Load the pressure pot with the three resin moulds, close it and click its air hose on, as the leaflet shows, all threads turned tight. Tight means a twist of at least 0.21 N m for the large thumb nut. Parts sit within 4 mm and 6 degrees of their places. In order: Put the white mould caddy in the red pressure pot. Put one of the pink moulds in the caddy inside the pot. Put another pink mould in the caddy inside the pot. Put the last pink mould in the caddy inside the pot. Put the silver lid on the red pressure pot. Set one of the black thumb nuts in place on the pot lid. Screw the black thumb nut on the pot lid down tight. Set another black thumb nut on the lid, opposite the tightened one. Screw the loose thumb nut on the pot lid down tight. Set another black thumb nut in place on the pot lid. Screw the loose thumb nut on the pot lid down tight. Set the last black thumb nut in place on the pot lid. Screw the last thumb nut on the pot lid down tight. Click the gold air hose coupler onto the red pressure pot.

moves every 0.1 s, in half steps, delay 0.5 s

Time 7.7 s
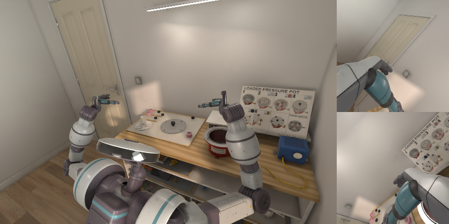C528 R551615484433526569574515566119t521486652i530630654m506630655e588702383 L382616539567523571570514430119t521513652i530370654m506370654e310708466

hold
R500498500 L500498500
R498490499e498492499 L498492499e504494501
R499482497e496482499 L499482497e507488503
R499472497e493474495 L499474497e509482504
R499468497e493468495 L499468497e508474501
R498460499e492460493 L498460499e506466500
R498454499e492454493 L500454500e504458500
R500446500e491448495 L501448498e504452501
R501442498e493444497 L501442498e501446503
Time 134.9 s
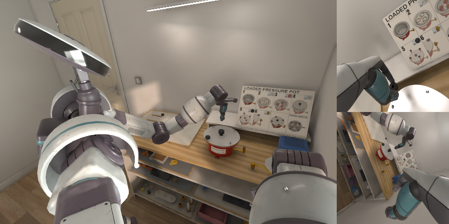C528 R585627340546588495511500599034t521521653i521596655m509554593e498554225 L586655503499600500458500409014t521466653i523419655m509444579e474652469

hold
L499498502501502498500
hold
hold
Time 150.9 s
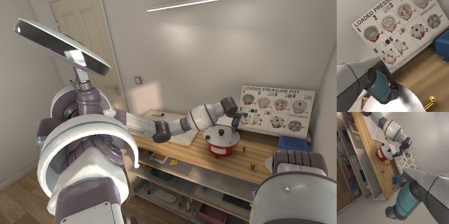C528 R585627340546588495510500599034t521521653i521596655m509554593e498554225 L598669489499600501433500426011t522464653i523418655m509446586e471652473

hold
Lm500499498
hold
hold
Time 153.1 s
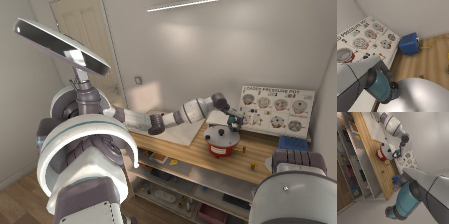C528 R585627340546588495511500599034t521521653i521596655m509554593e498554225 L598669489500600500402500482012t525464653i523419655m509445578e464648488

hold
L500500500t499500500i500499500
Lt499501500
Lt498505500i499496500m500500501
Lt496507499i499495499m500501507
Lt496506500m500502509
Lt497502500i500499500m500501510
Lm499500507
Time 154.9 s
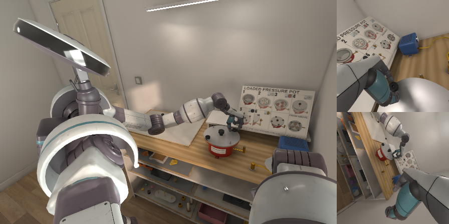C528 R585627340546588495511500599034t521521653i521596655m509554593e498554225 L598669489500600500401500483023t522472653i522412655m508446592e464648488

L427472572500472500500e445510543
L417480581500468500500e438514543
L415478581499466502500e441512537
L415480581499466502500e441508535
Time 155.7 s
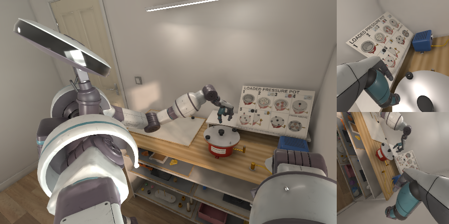C528 R585627341546588495510500599034t521521653i521596655m509554593e498554225 L581656506500600500408500461029t521477653i522408655m508446593e450649499

L428510569501472503500
L425518572499470502500
L419524576500468500500
L418526580502468501500
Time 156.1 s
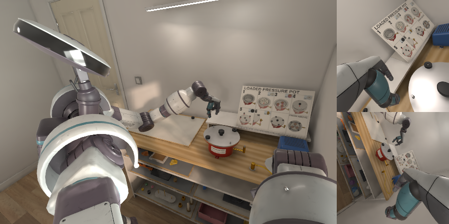C528 R585627340546588495510500599034t521520653i521596655m509554593e498554225 L564652521500600499419500442029t521477653i522408655m508446593e439651505

L417526581501468503500e435506518
L418524580501468503500e439502519
L415526581501468503500e439502515
L416526579502468501500
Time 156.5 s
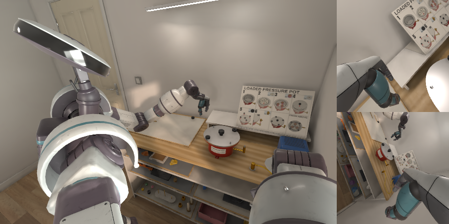C528 R585627340546588495510500599034t521521653i521596655m509554593e498554225 L549655536500600499432499426029t521477653i522408655m508446593e427653508

L418524580500468500500
L416526579500468500500
L418526580501468503500
L418524580501468503500
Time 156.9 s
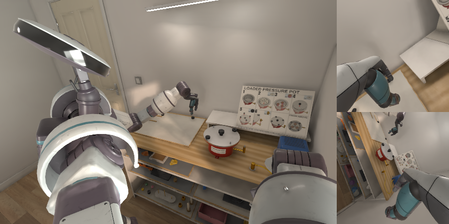C528 R585627340546588495510500599034t521521653i521596655m509554593e498554225 L534659550500600499448499415029t521477653i522408655m508446593e418654511

L418526580501468503500e456494509
L416526579502468501500e456494509
L416524579502468501500e462494509
L416526579502466501500e468496505
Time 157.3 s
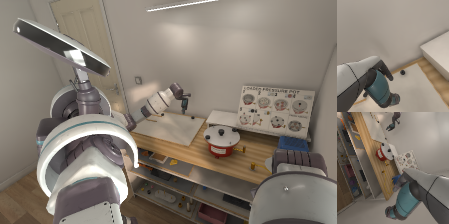C528 R585627340546588495510500599034t521521653i521596655m509554593e498554225 L515665568500600499471499404029t521477653i522408655m508446593e404655512

L416526579502466501500e472494506
L418526580502468501500
L416524579501468503500
L419524576499470502500
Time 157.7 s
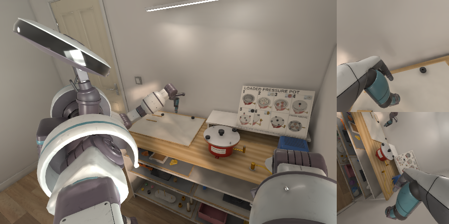C528 R585627340546588495510500599034t521521653i521596655m509554593e498554225 L501669582500600499490499400029t521477653i522408655m508446593e398654514

L425522572502470501500
L439520558502476501500
L459512540502484501500
L479506520502492501500
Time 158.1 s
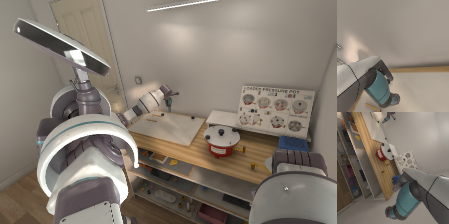C528 R585627340546588495510500599034t521521653i521596655m509554593e498554225 L481675600500600499516499401029t521477653i522408655m508446593e391653515

hold
hold
hold
hold
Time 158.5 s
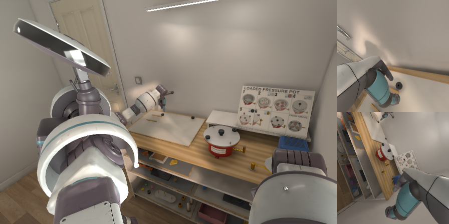C528 R585627340546588495510500599034t521521653i521596655m509554593e498554225 L468679612500600499533499406029t521477653i522408655m508446593e390652516

hold
L502520505
L504540512
L508560514e508506495
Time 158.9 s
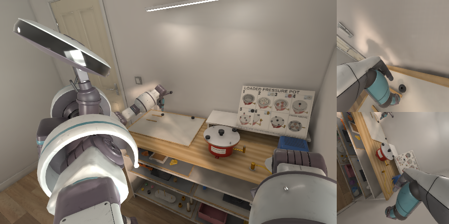C528 R585627340546588495511500599034t521521653i521596655m509554593e498554225 L465680615500600500537500407029t521477653i522408655m508446593e390652516

L508564514
L505562510
L500550504
L499526502
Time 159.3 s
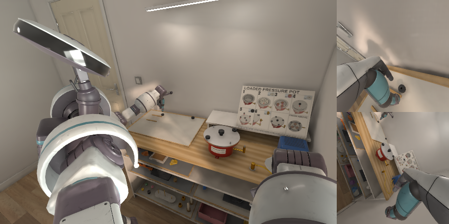C528 R585627340546588495511500599034t521521653i521596655m509554593e498554225 L466682616500600500536500407029t521477653i522408655m508446593e390652516

hold
L500500500
hold
hold
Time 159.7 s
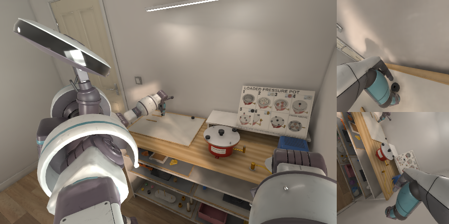C528 R585627341546588495511500599034t521521653i521596655m509554593e498554225 L467696618500600499536499407029t521477653i522408655m508446593e392654514

Lt500495500i501505500
Lt500493500i501507500
Li501507500
Lt500495500i500507500
Lt500496500i500507500
Lt500496500i501507500
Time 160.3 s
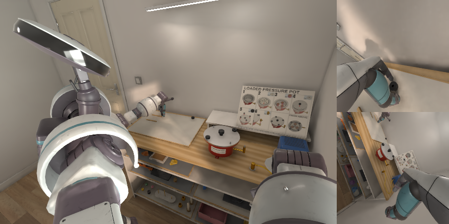C528 R585627340546588495511500599034t521521653i521596655m509554593e498554225 L467697618500600500536500407029t521477653i522408655m508446593e392654514

Lt500496500i501507500
Lt500498499i500504499
Lt501494499i501506498m500500498
Lt501490498i501509497m500501496
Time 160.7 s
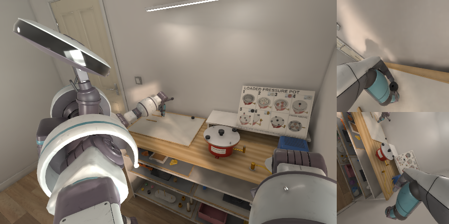C528 R585627340546588495511500599034t521521653i521596655m509554593e498554225 L467697618500600500536500407019t521470653i523415655m508446592e392654514

L503490499
L507472494500502500500t501489498i501510498m500500496
L519462478500508500500m500500496
L541464454500514500500m500500496
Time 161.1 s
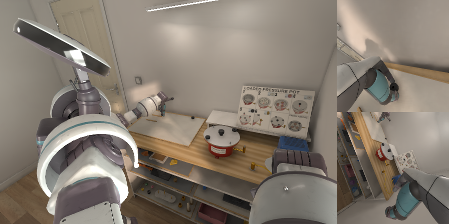C528 R585627340546588495511500599034t521521653i521596655m509554593e498554225 L467697618500600500536500407015t521469654i523420656m508446592e392654514

L561472431500520500500m500500496
L574472419500526500500e502512490
L576474414499528502500m500500496e504510491
L576474414497528501500e512510492
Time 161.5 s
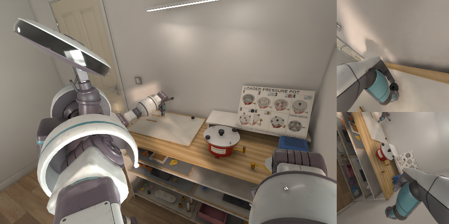C528 R585627341546588495511500599034t521521653i521596655m509554593e498554225 L468693617500600500535500406014t521468653i523421655m508446588e392654514

L578476414498526499500m500499497e519512490
L578476414498526499500e521510491
L578474414498528499500
L578474414498528499500m500499498
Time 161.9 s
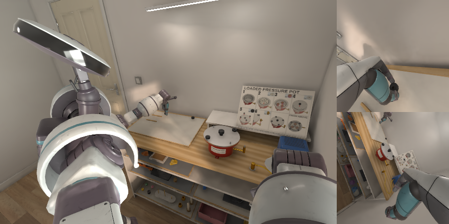C528 R585627340546588495511500599034t521521653i521596655m509554593e498554225 L480687604500600501521501402014t521468653i523421655m508446583e392656512

L576476414498528499500
L576474414498526499500
L578472414498526499500
L578474414498526499500e542500493
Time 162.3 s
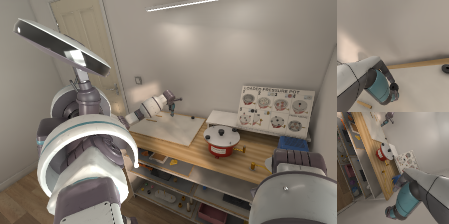C528 R585627340546588495511500599034t521521653i521596655m509554593e498554225 L495682586499600501503501400014t521468653i523421655m508445580e396658510

L576476414498528499500
L576474416498528499500
L576476414498528499500
L578474414500526500500
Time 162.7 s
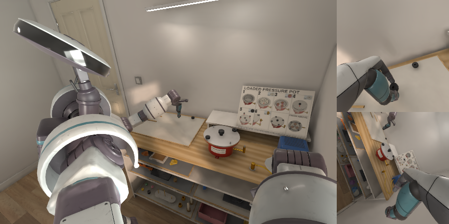C528 R585627340546588495511500599034t521521653i521596655m509554593e498554225 L511677569499600500484500401015t521468653i523421655m508444578e404660508

L576474414500526500500
L576474414498528499500e556494489
L576474414498528499500e556492489
L576476416498526499500e559490486
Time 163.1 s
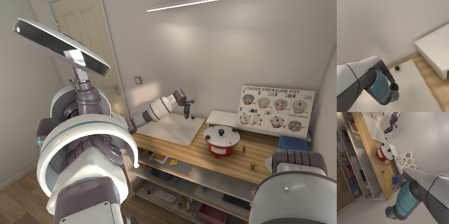C528 R585627340546588495511500599034t521521653i521596655m509554593e498554225 L527672552499600500465500406015t521468653i523421655m508444578e413660506

L576474414498526499500
L576474414498528499500
L573476417498526499500
L566478429501524498500
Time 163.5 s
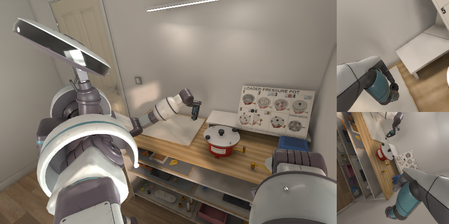C528 R585627340546588495511500599034t521521653i521596655m509554593e498554225 L542667534499600500448500415015t521468653i523421655m508444578e425659503

L550492444501518498500
L530512467498510499500
L512522485498504499500
hold
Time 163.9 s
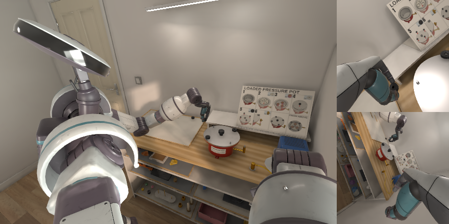C528 R585627340546588495511500599034t521521653i521596655m509554593e498554225 L558662517499600500433499426015t521468653i523421655m508444578e438657499

hold
hold
hold
hold
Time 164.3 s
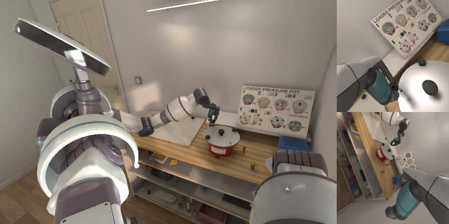C528 R585627340546588495511500599034t521521653i521596655m509554593e498554225 L567661507499600500425499433015t521468653i523421655m508444578e444657496

hold
L502502501
L503506499
L503510497
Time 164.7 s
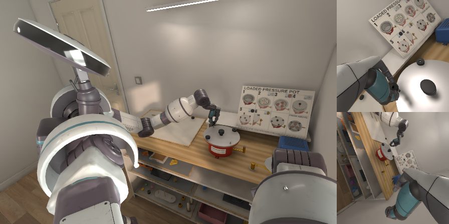C528 R585627340546588495511500599034t521521653i521596655m509554593e498554225 L567662507499600500425500434015t521468653i523421655m508444578e443657496

L501512496
L500512500
L500512500
L499512502
L500512500
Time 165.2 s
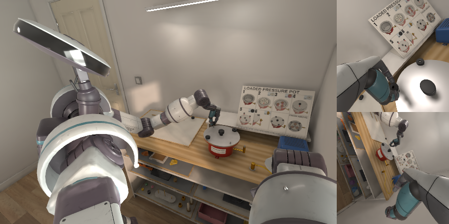C528 R585627340546588495511500599034t521521653i521596655m509554593e498554225 L567663507499600500425500434015t521468653i523421655m508444578e443657496

L500512500
L500512500
L500510500
L500510500
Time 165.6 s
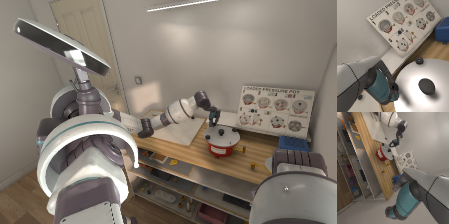C528 R585627340546588495511500599034t521521653i521596655m509554593e498554225 L567666506499600500425500434015t521468653i523421655m508444578e443658495

L500510500t502489498
L500500500
hold
hold
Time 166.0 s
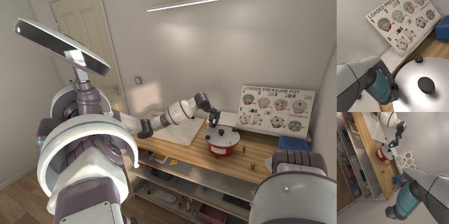C528 R585627340546588495511500599034t521521653i521596655m509554593e498554225 L567668507499600500425500434015t521467653i523421655m508444578e442659494

hold
hold
hold
Lt502492498i501509497
